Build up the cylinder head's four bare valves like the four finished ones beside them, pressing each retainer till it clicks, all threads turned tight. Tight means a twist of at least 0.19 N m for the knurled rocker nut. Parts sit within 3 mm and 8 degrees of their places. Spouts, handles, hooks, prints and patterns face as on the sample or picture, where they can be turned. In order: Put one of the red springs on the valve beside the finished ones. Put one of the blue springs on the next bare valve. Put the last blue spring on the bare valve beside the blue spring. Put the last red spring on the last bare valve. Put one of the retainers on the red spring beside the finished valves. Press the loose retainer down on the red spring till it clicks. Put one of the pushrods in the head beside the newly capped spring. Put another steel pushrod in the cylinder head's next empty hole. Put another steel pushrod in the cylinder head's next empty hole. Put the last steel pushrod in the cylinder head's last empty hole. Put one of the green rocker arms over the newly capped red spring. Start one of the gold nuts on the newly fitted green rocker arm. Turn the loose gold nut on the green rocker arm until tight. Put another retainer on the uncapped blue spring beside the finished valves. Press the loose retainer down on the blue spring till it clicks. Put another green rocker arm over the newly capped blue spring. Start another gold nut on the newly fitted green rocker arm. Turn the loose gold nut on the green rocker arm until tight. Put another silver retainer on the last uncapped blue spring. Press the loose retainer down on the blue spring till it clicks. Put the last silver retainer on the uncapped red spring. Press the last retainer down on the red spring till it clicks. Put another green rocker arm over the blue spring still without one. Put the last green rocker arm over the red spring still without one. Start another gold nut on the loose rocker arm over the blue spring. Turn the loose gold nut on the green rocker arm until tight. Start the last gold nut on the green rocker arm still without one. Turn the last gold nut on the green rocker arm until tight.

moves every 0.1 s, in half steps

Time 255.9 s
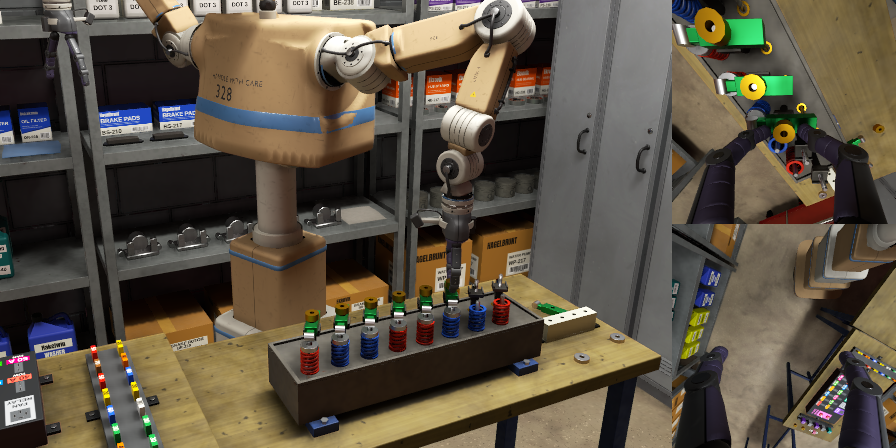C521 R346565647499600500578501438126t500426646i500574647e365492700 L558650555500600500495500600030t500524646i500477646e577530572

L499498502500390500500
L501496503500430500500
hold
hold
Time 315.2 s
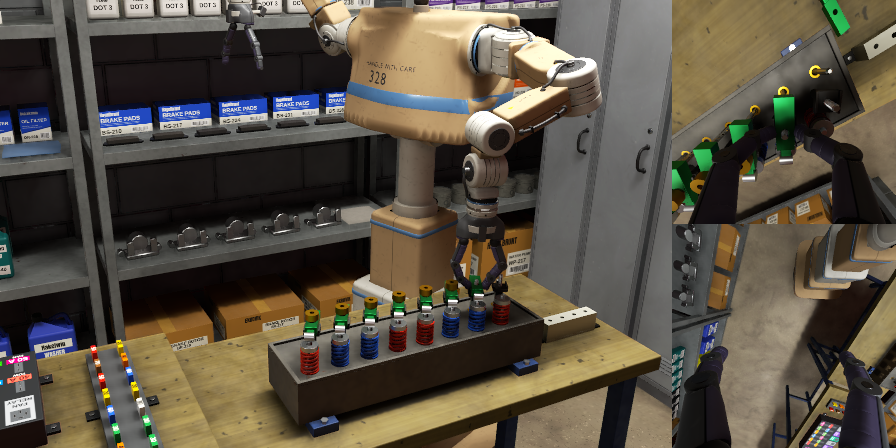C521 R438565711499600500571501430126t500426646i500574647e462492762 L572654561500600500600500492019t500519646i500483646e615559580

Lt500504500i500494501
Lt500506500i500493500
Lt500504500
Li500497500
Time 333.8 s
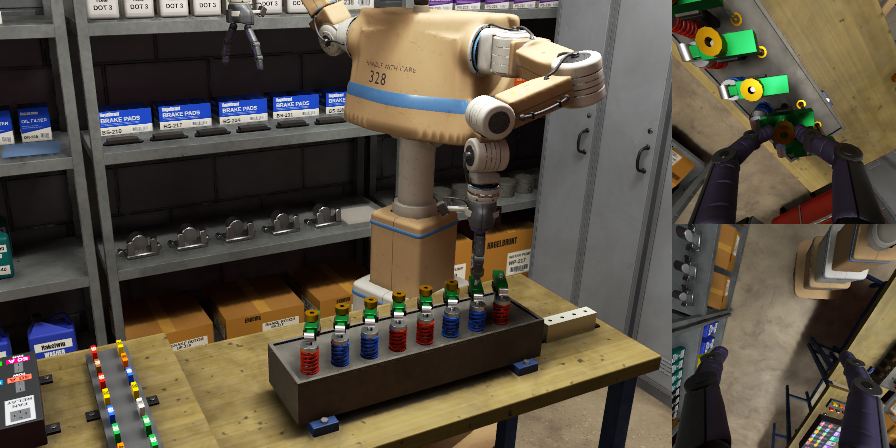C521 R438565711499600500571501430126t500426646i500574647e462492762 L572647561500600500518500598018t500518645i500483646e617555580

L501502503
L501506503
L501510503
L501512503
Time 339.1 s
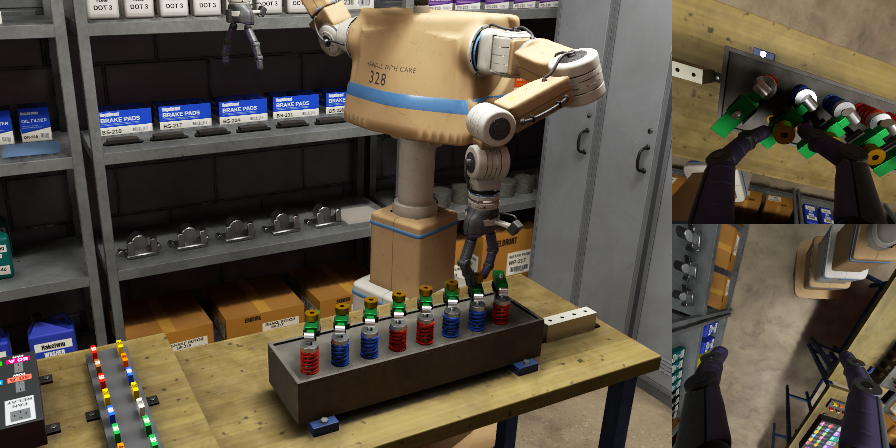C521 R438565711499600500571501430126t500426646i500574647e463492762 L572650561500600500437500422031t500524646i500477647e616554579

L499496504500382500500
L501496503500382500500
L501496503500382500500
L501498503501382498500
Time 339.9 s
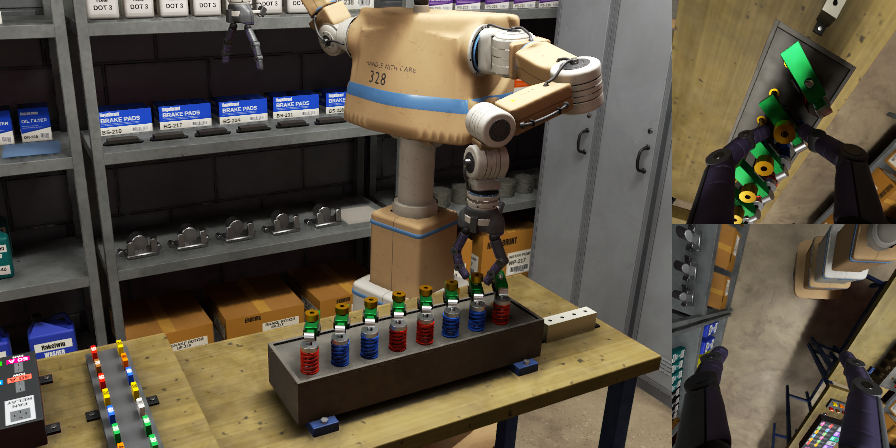C521 R438565711499600501571501430126t500426646i500574647e462492762 L572650561500600500588500452031t500524646i500476647e616558580

L501496503500378500500
L502496501500380500500
L502498501500380500500
L501498503500382500500e494496498
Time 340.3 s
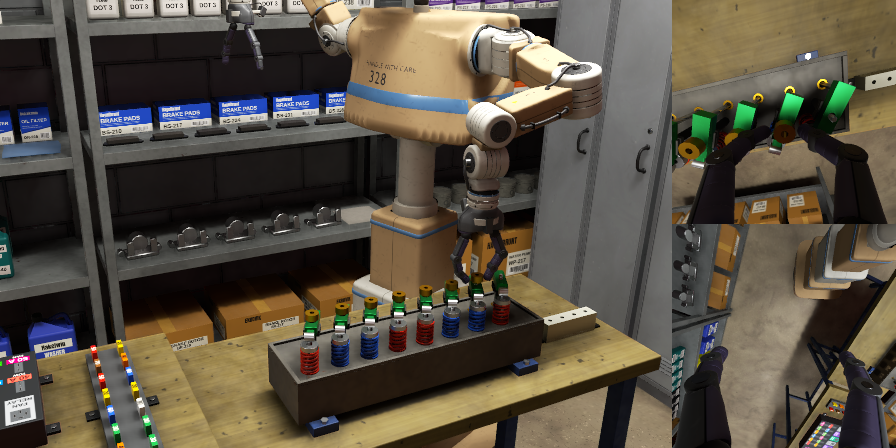C521 R438565711499600500571501430126t500426646i500574647e462492762 L572650561500600500593500537031t500524646i500476647e617561580

L501496503500382500500
L499496502499380502500
L501498503500382500500e497504501
L502498504500386500500
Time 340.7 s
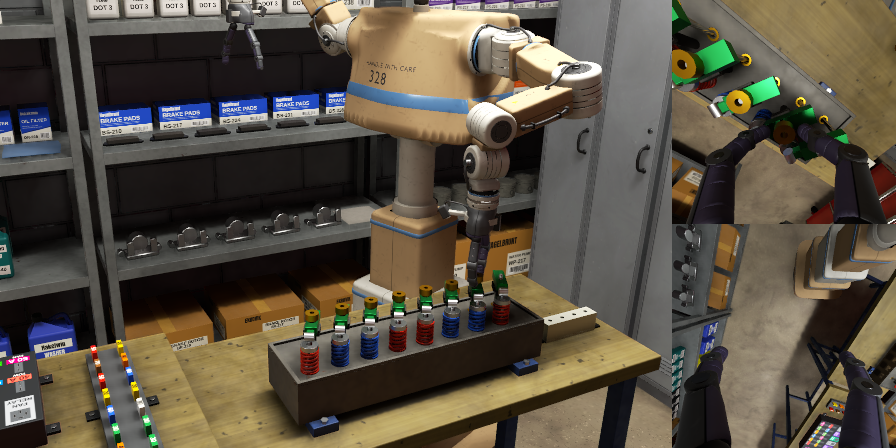C521 R438565711499600501571501430126t500426646i500574647e462492763 L572650561500600500531500595031t500524646i500476647e617560580

L501496503500428500500
L502496504500474500500
L501496503
hold
Lt500495500i500506500
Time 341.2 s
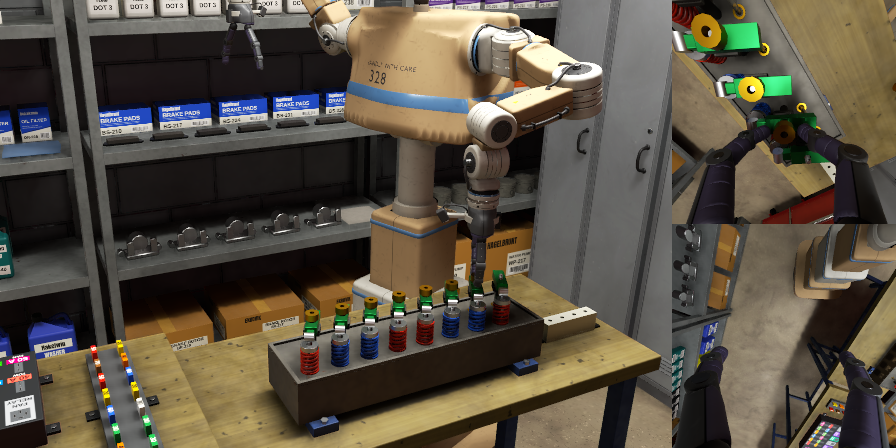C521 R438565711500600501571501430126t500426646i500574647e462492763 L572650561500600500510500599031t500524646i500476647e617561580

hold
L501498503500502500500t500495500i500506500
L501498503500504500500t500499500i500506500
L501498503500508500500t500496499i500506498
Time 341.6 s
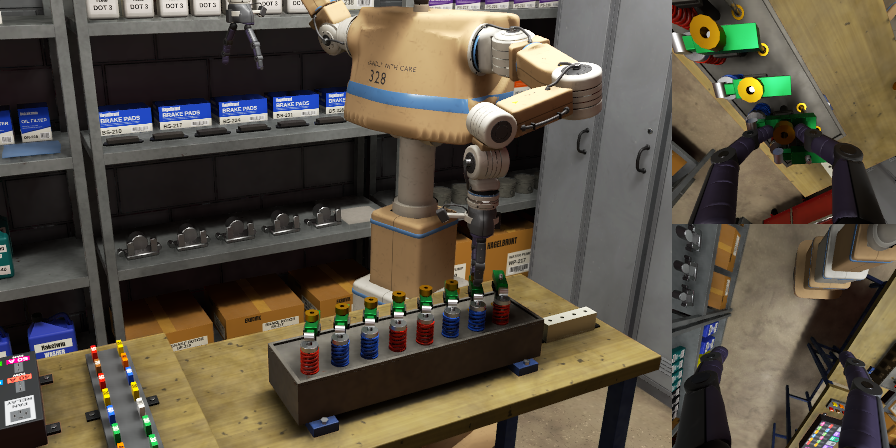C521 R438565711499600500571501430126t500426646i500574647e462492763 L572650561500600500512500599022t500520646i500481647e617561580

L502496501500524500500t500490496i500514494
L501496503500546500500t500484494i500522490
L501498503500578500500t500484493i500522490
L501496503499602502500i500522490
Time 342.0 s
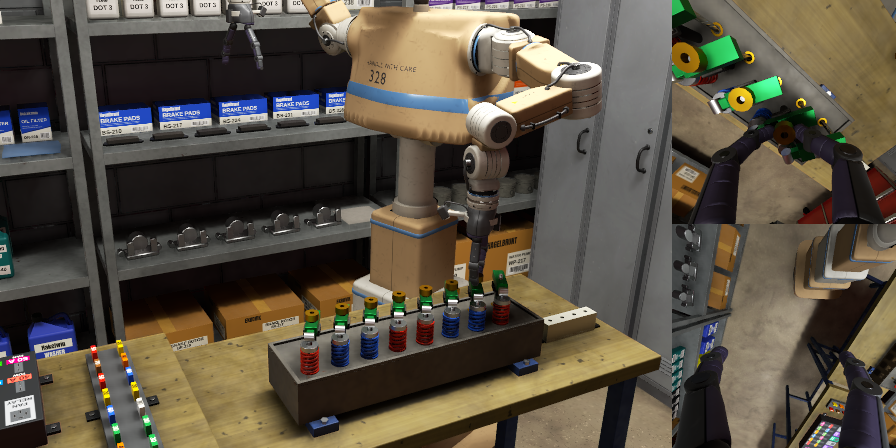C521 R438565711499600501571501430126t500426646i500574647e462492763 L572650561500600501544499590019t500518646i500483646e617561580

L501496503499614502500t500484494
L501496503500618500500e492488497
L501496503500618500500
L501496503500618500500
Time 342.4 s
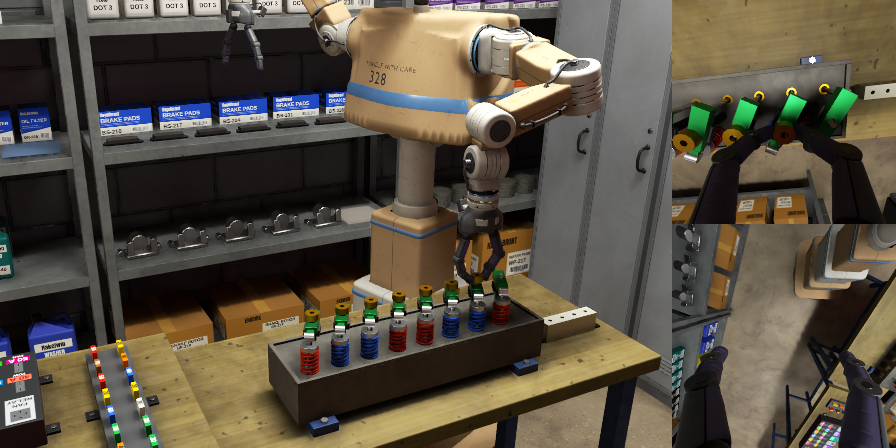C521 R438565711500600500571501430126t500426646i500574647e462492762 L572650561500600501596500527019t500518646i500483646e616559580

L501496503499618502500
L501496503499618502500
L501496503500620500500e489486498
L501496503498620499500
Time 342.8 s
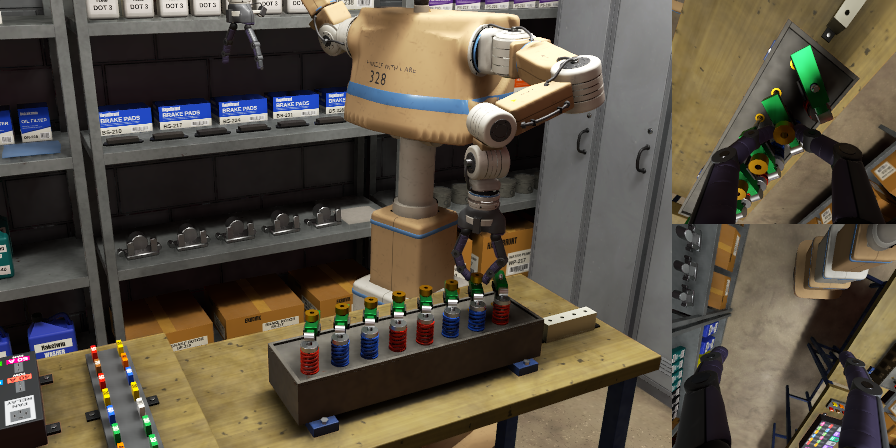C521 R438565711499600501571501430126t500426646i500574647e462492763 L572650561500600501583501444019t500518646i500483646e616557580

L499496502498618499500
L501496503500614500500
L501496503500614500500
L501496503500616500500
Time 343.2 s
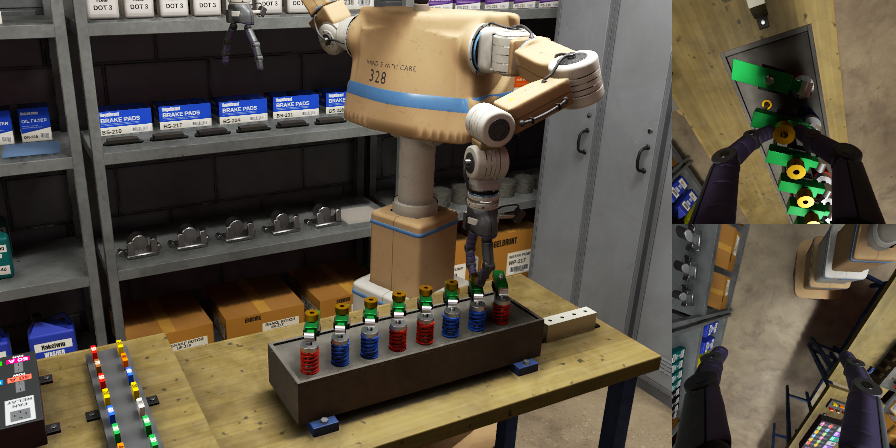C521 R438565711499600501571501430126t500426646i500574647e462492763 L572650561500600500511500401019t500518646i500483646e616555579

L501496503500616500500e491486496
L501496503500618500500
L501496503500616500500
L501496503500618500500
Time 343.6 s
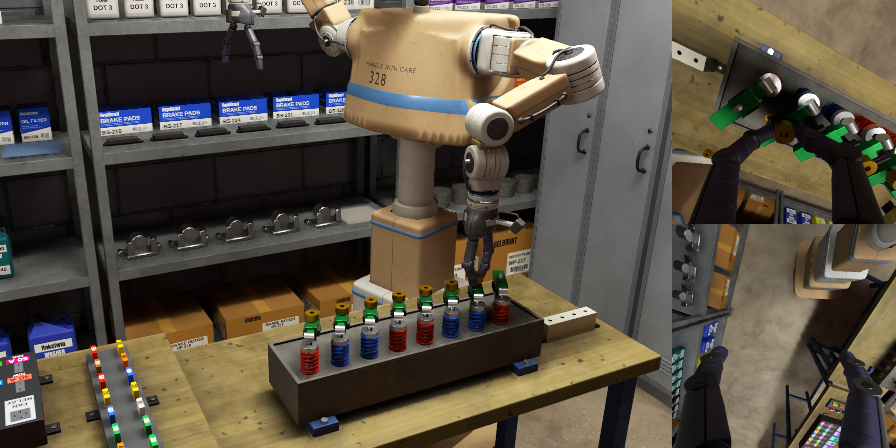C521 R438565711500600500571501430126t500426646i500574647e463493762 L572650561500600500441500419019t500518646i500483646e615553579

L501496503500618500500
L501496503500616500500e489484498
L501496503500616500500
L501496503500616500500e494496498
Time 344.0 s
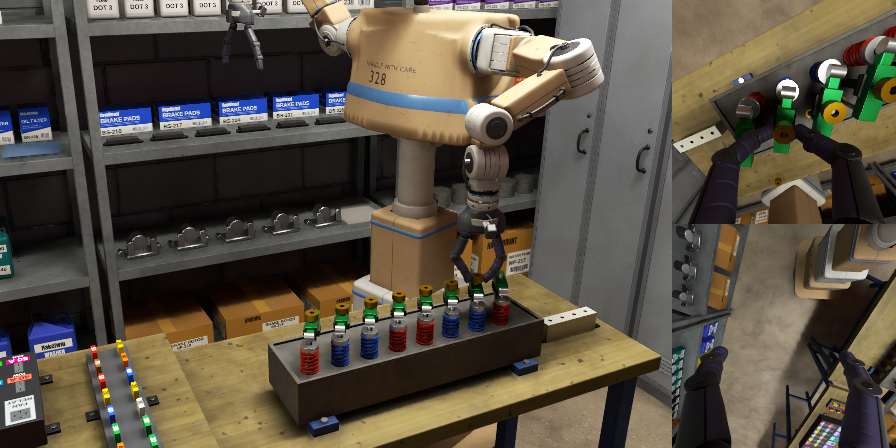C521 R438565711499600501571501430126t500426646i500574647e462492762 L572650561500600500400500504019t500518646i500483646e613550579

L501496503500616500500
L501496503500618500500
L501496503500618500500
L501496503500610500500
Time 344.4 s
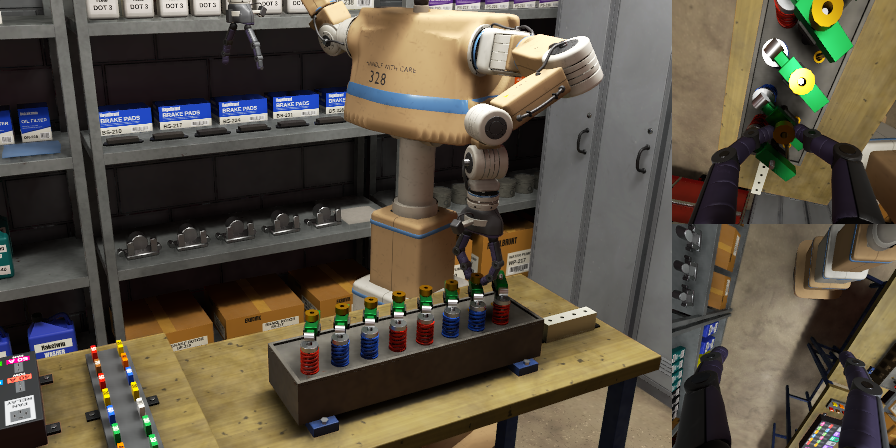C521 R438565711499600501571501430126t500426646i500574647e462492763 L572650561500600500438500578019t500518646i500483646e613549579

L501496503500568500500
L501496503500526500500
hold
hold
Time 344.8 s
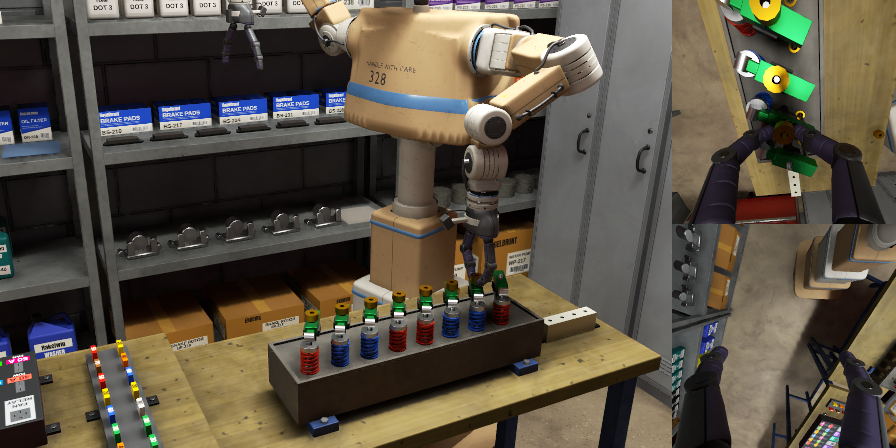C521 R438565711499600500571501430126t500426646i500574647e462492763 L572650561500600500464500593019t500518646i500483646e612548579

Lt500488495i500517493
L502496504500496500500t500496499i500506498
L502496504500482500500t500501500i500499500
L502496501500464500500t500503500i500497500
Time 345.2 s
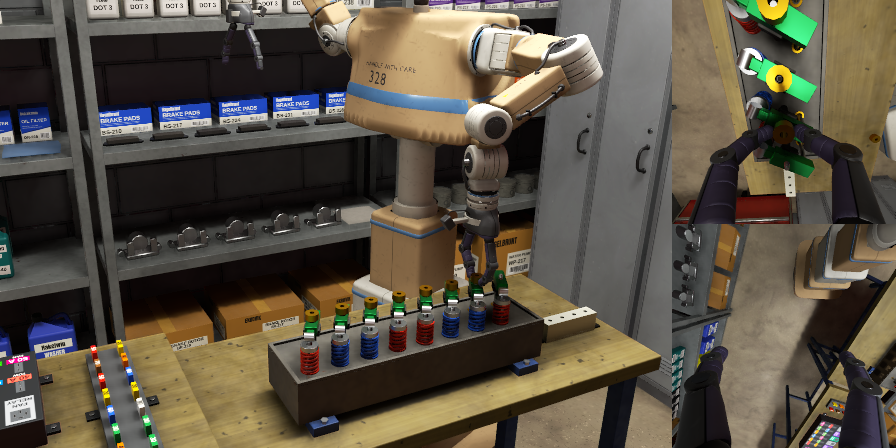C521 R438565711499600500571501430126t500426646i500574647e462492762 L572650561500600500456500590022t500520646i500481647e613549579

L502496501500430500500t500505500i500496500
L502496504500398500500
L501498503500384500500
L501498503500380500500
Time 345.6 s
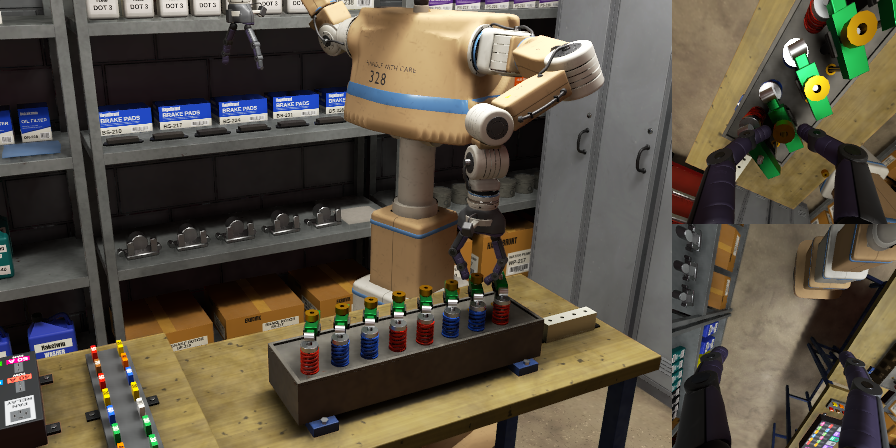C521 R438565711499600500571501430126t500426646i500574647e462492762 L572650561500600501407500537030t500524646i500477647e614551579

L501498503500380500500i500499500e500508500
L502498504498382499500
L501496503498380499500
L501496503500380500500
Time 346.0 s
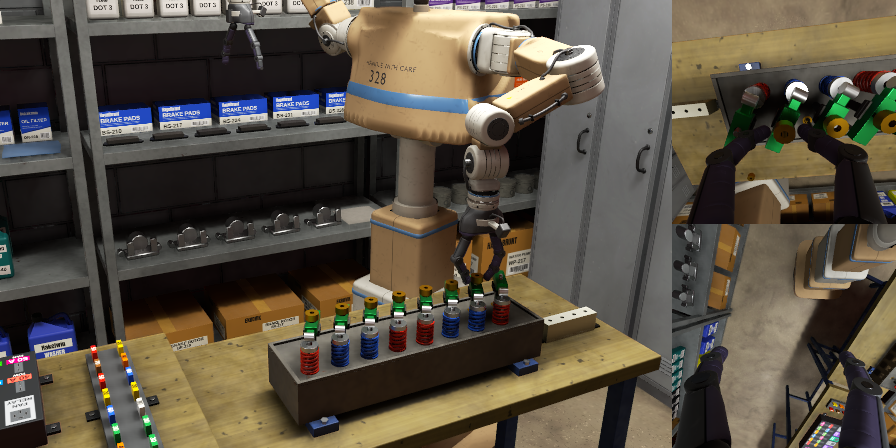C521 R438565711499600501571501430126t500426646i500574647e462492763 L572650561500600500412500453031t500524646i500477647e615553579

L501496503500382500500
L501498503500380500500
L501498503500380500500e497506498
L501496503500382500500
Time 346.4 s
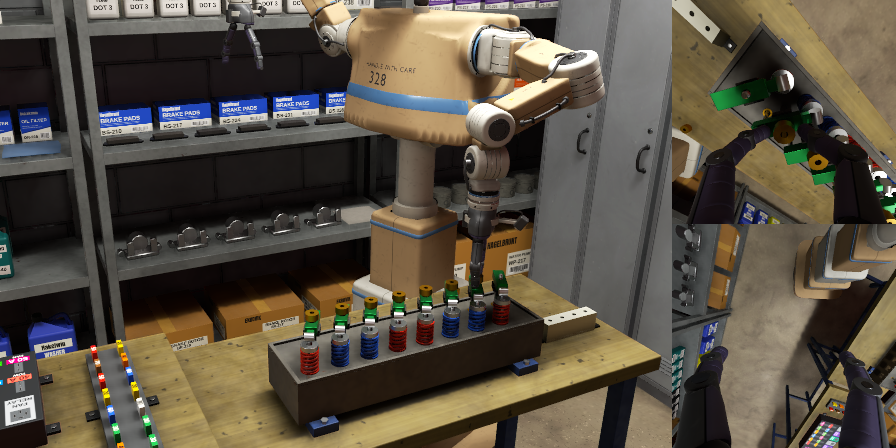C521 R438566711499600500571501430126t500426646i500574647e463493762 L572650561500600500480500402031t500524646i500477647e616555579

L501496503500382500500
L501496503500380500500
L501498503500378500500
L501498503500380500500
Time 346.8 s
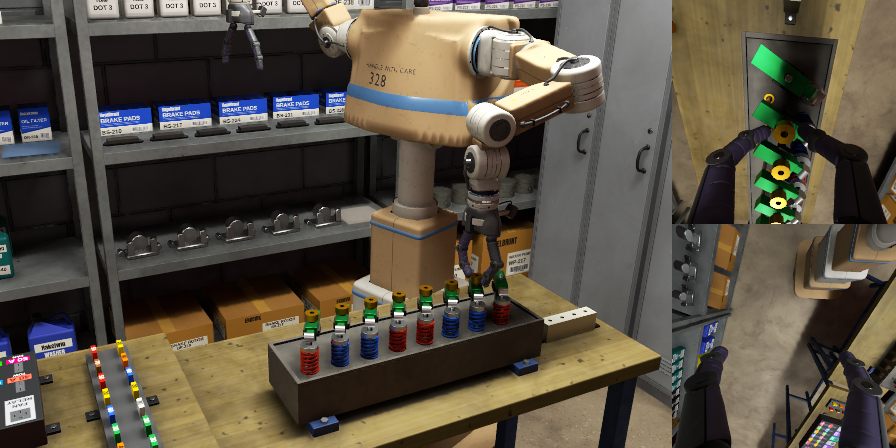C521 R438565711499600500571501430126t500426646i500574647e463493762 L572650561500600500563500422031t500524646i500477647e617558580

L501498503500380500500e496504499
L502496501500382500500
L501496503500382500500
L501498503500380500500
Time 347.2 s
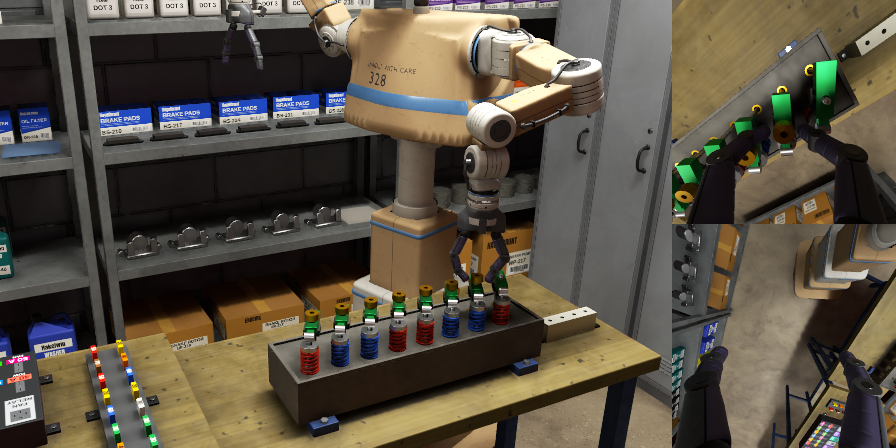C521 R438565711499600500571501430126t500426646i500574647e463493762 L572650561500600500600500498031t500524646i500477647e617559580

L499498502500378500500
L502496501500380500500
L501496503500382500500e496492499
L501496503500380500500
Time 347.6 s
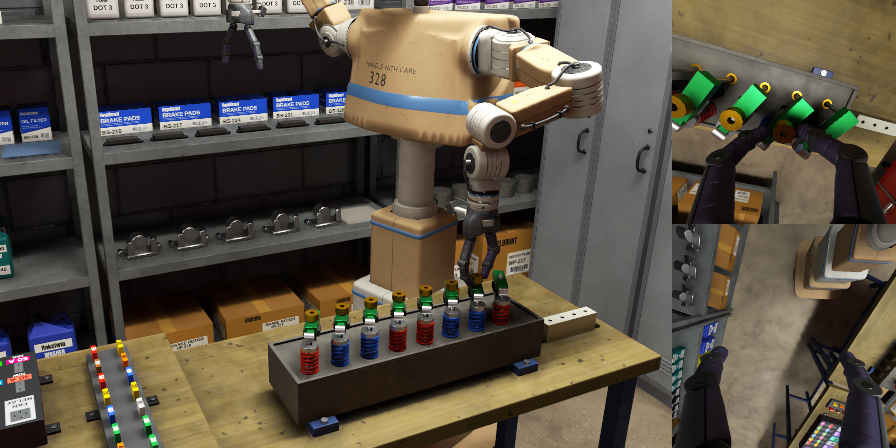C521 R438565711499600501571501430126t500426646i500574647e463493762 L572650561500600500565500576031t500524646i500477647e617560580

L501496503500380500500
L502498504500388500500
L502498501500430500500
L501498503500474500500
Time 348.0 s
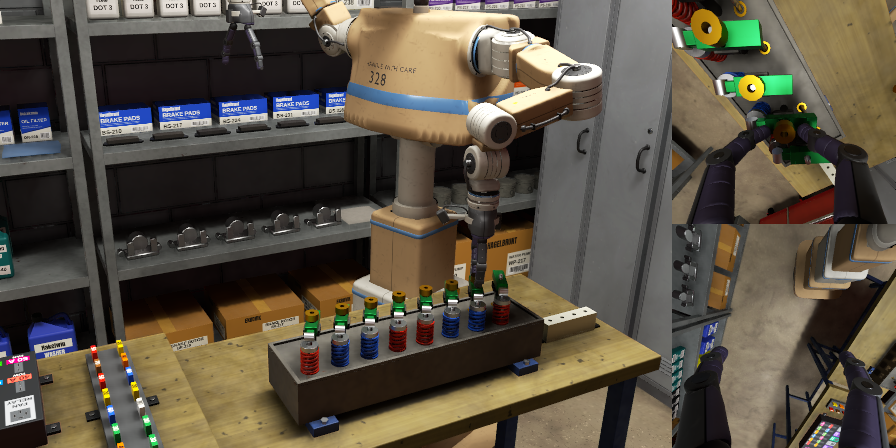C521 R438565711500600501571501430126t500426646i500574647e463493762 L572650561500600500507500600031t500524646i500477647e617561580

L501496503
L501496503
Lt500495500i500506500
hold
L501496503500502500500t500495500i500506500
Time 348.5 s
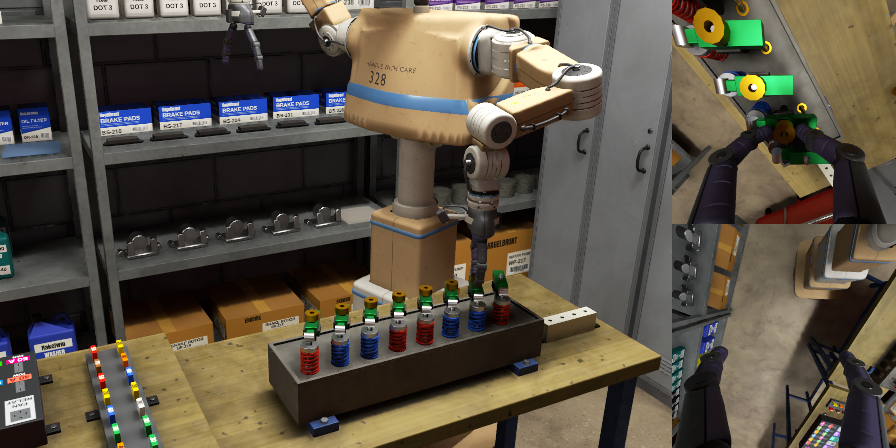C521 R438565711499600500571501430126t500426646i500574647e463493762 L572650561500600500507500600024t500520646i500480647e617561580

L501496503500504500500t500499500i500506500
L501498503499508502500t500494498i500508497
L501498503499524502500t500488495i500516493
L501496503500546500500t500484493i500523489
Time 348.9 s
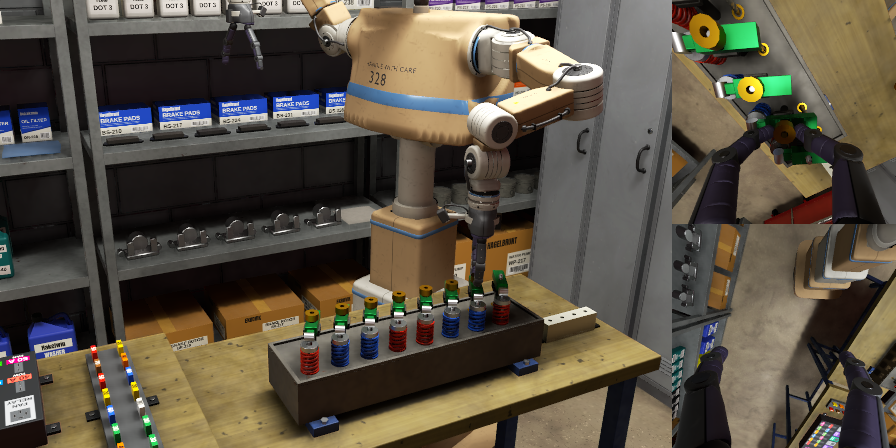C521 R438565711499600501571501430126t500426646i500574647e463493762 L572650561499600500512500599021t500519646i500482647e617561580

L501496503500578500500i500522490e492488497
L501496503500604500500t500484494i500522490
L501496503498616499500
L501496503498618499500
